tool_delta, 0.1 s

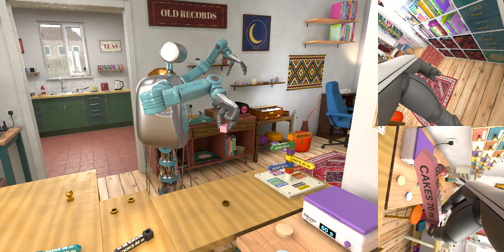R 132 231 828, -34 71 -62, 87 0 -49, 11, tips 15 28 124, 16 64 125, 7 45 63. L 328 64 1590, 0 100 0, -99 0 11, 96, tips 15 12 123, 21 -106 124, 4 -106 125. Base. Camera 559, -1 26 97, 100 3 0

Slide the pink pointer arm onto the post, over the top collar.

R511543452486500487489t502519494i502481493m500500500 L500500500500500500500 B500500500
